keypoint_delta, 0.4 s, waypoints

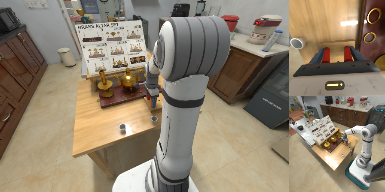R 41 509 501, 0 100 0, -35 0 94, 86. Base. Head -23 43. Camera 550, 0 68 73, 100 0 0

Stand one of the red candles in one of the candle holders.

R637500556455500498545500502 B500500500
